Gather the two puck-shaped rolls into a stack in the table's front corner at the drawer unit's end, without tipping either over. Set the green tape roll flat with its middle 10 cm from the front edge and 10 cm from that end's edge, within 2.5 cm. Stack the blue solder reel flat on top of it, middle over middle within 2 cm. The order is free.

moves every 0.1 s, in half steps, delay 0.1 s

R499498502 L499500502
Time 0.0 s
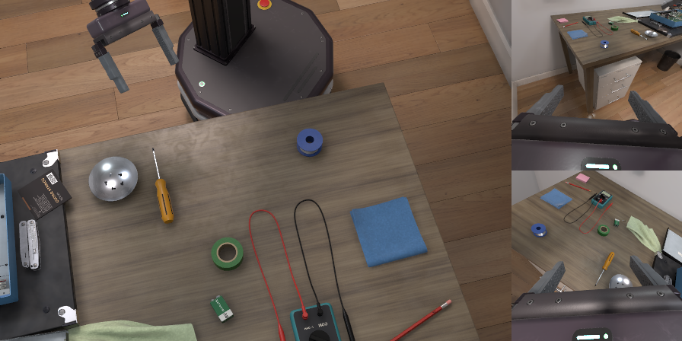C563 R444743421542562434435471430110e429629455 L564752534475547415405504530110e570689661

R503504492
R511512479
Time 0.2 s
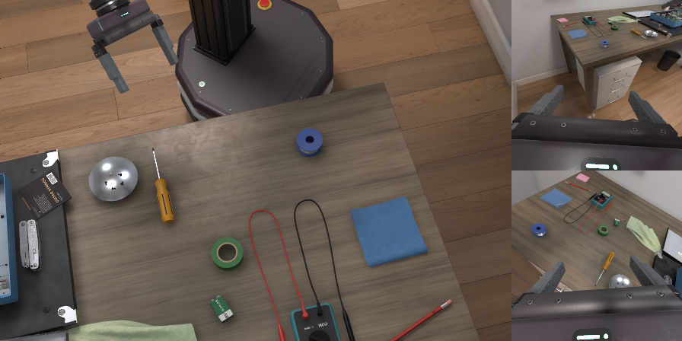C563 R444743420542562434435471430110e429629455 L564752534475547415405504530110e570689661

R520526460504502498500 L500498503
R528538441507506498500
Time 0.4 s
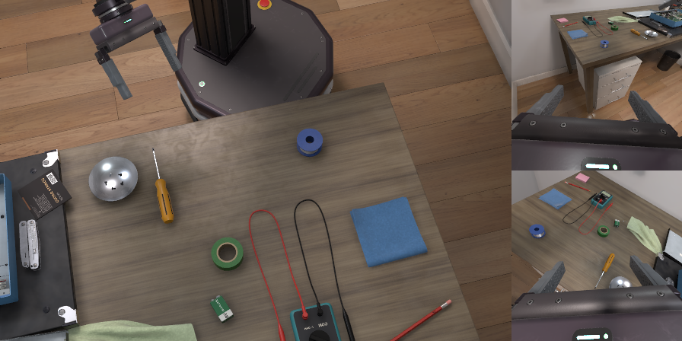C563 R446746416543563435434472430110e429631454 L564752534475547415405504530110e570689661

R532544429508508496500 L499498502
R534546426511510496500
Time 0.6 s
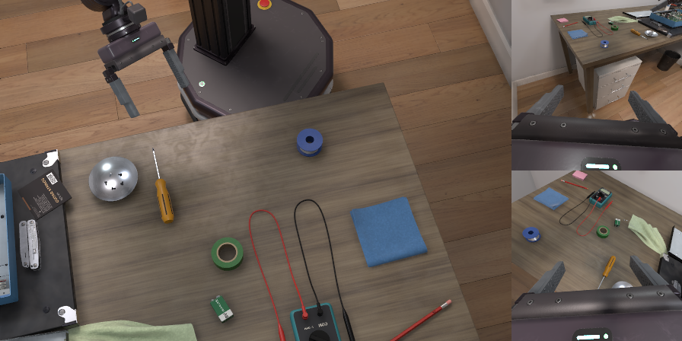C563 R450752408542564436432475431110e428633453 L565752534475547415405504530110e570689661

R537546422512510494500
R537546422512510494468
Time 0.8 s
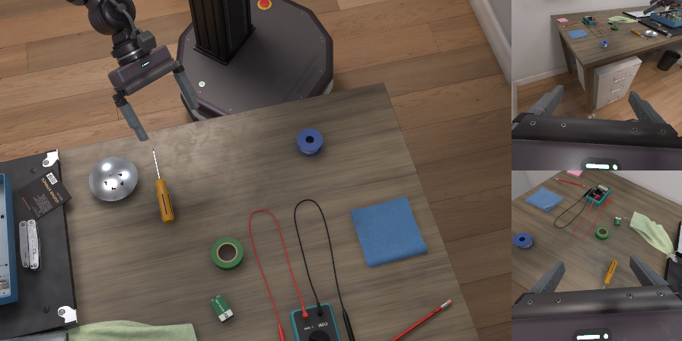C563 R455757398541566437429480433110e427637452 L564752534475547415405504530110e570688661

R537548425512510494500
R536550427511510496500
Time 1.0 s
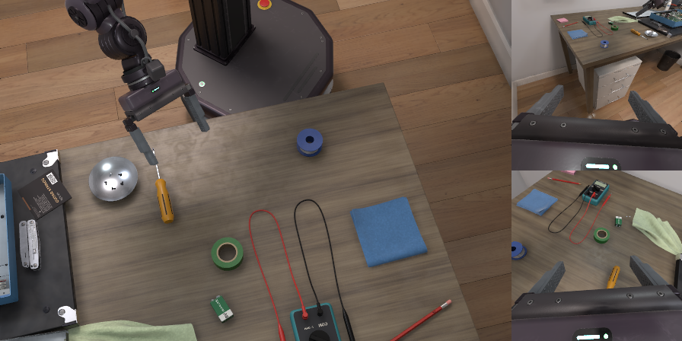C563 R459763390540568439426485435110e427643451 L564752534475547415405504530110e570688661

R537550425511510496500
R536552427514512495500
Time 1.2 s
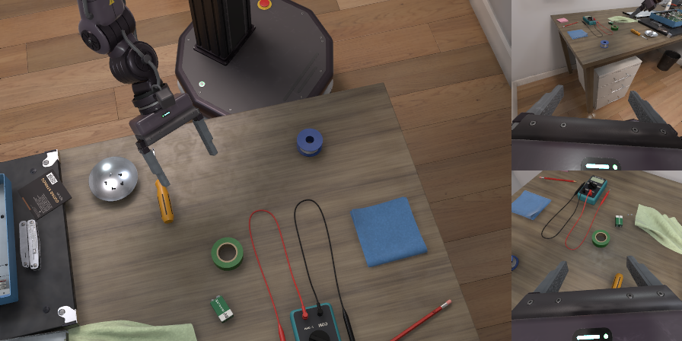C563 R463769381539570440423489437085e428650449 L564752534475547415405504530110e570688662

R535554428514512495500
R535554428511510496500
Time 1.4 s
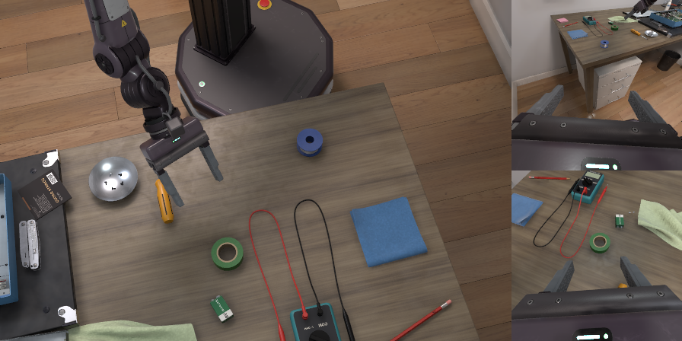C563 R467775372538573443420495440078e429659448 L564752534475547415405504530110e570688662

R534556433508508496500
R532556442508506496500
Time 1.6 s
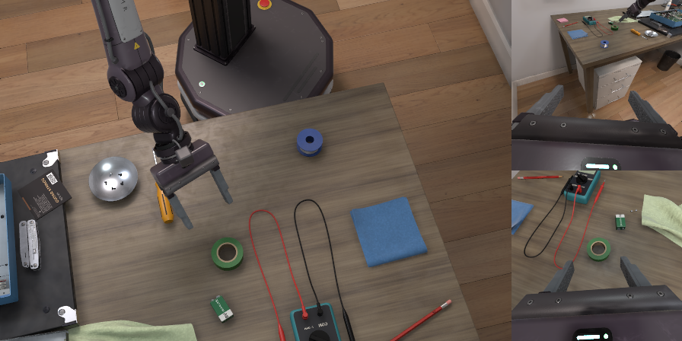C563 R471782364537574444418498443078e432669446 L564752534475547415405504530110e570688662

R525546454504504498500
R519530469
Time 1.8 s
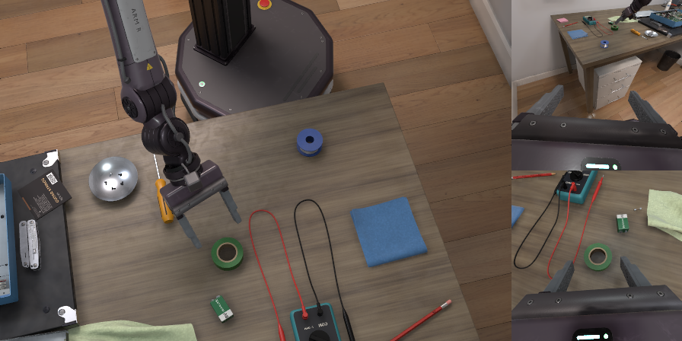C563 R474788358537575445417501444078e437679446 L564752534475547415405504530110e570688662

R508516486
R502504497
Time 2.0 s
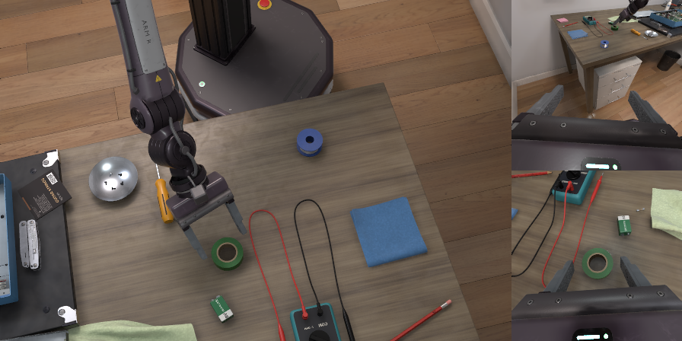C563 R476790356537575445417500444078e440682446 L564752534475547415405503530110e570688662

R499498502
hold
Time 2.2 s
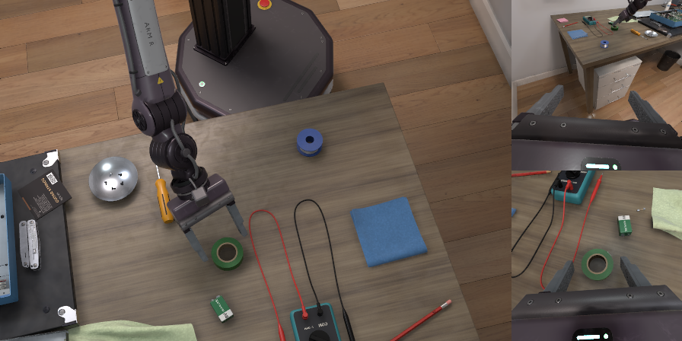C563 R476790356537575445417500444078e440683446 L564752534475547415405504530110e570688662

hold
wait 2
R500494503
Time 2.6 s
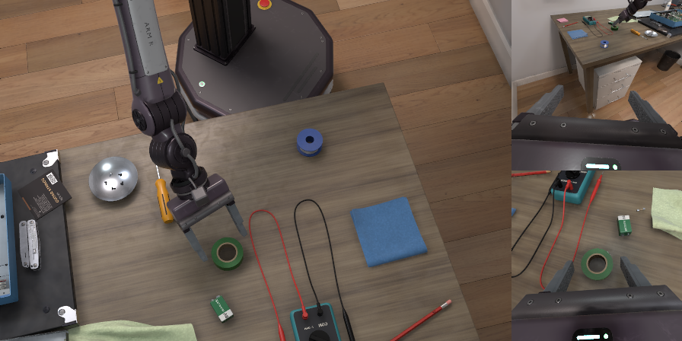C563 R476791356537575445417500444078e440683446 L564752534475547415405504530110e570688662

hold
hold
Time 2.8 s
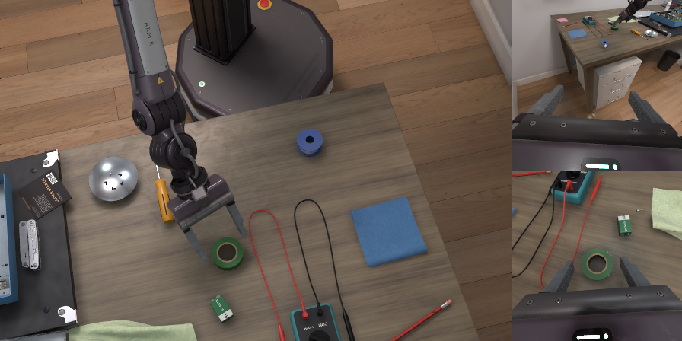C563 R476790356537575445417500444078e440682446 L564752534475547415405504530110e570688662

hold
R501508498
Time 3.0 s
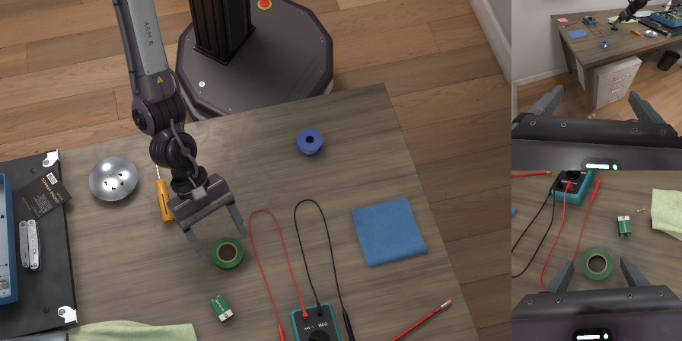C563 R476790356537575445417500444078e440683446 L564752534475547415405504530110e570688662

R504520495
R506524495
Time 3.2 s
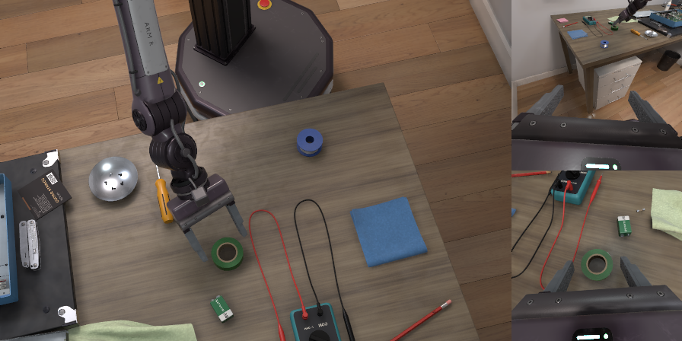C563 R476792356537575445417500444078e442686447 L564752534475547415405504530110e570688662

R506522495500500500490
R505520494
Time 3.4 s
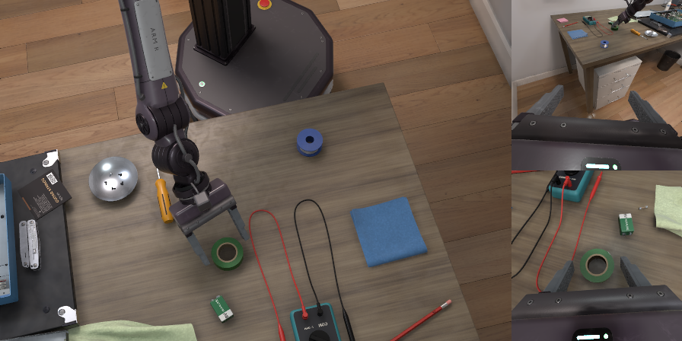C563 R477795355537575445417500444078e445690447 L564752534475547415405504530110e570688662

R502514497
R500506500
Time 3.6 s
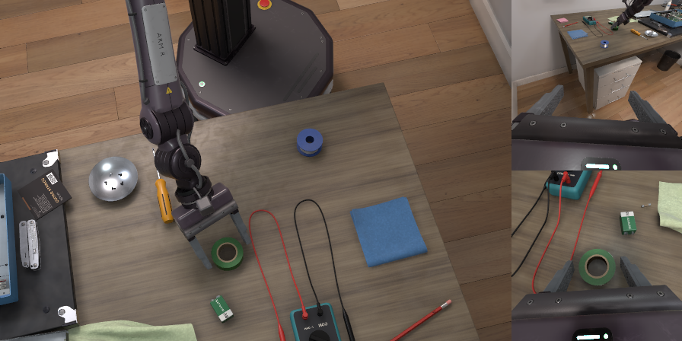C563 R477797354537575445417500444076e447693448 L564752534475547415405504530110e570688662

R499500502
hold
